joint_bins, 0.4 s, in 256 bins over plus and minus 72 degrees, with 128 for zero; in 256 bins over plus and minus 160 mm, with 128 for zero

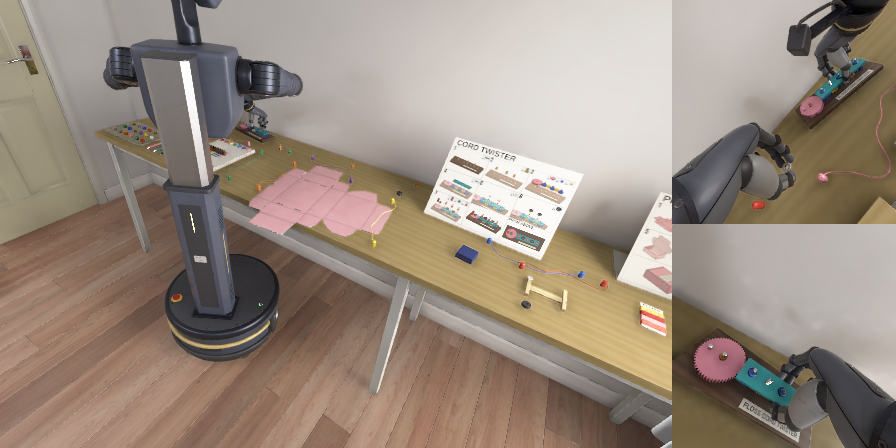R joints 74 12 -101 76 43 -86 114, 604 -67 42, 0 0 -100, 77 -64 0, 32, tips 15 24 124, 23 71 125, 6 71 125, -10 41 59, -21 40 54. L joints 64 41 -72 78 80 -51 -15, 637 181 103, 0 0 -100, -69 72 0, 10, tips 16 -35 124, 24 -59 125, 6 -60 125, -10 -41 63, -22 -40 56. Torso joints 727. Base. Camera -1132 -478 723, 81 -2 -59, 3 -100 8

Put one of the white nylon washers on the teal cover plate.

129 129 129 130 129 126 127 94 128 122 129 128 132 129 128 131 128 128 128 128 128 128 128 128 127 128 129 127 128 130 16 128 128 128 128 128 128 128 128 128 128 128 128 128 128 128 128 128 128 128
